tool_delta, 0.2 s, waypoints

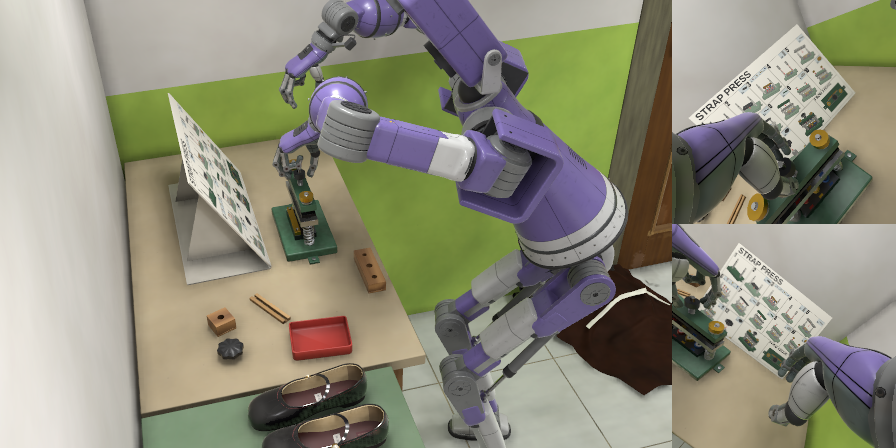R -110 932 1792, 0 100 0, -95 0 -32, 43, tips 15 18 124, 24 76 125, 6 76 126, -10 41 66. L -117 982 1537, 1 100 1, 100 -1 -4, 34, tips 15 -22 124, 24 -71 125, 7 -71 126, -10 -40 66. Base. Camera 1155, -2 59 80, 100 3 0

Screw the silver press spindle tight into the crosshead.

R500500500500500500501t500500500i500500500m500500500r500500500 L500500500501500444491t500496500i500504500m500506500r500500500 B500500500
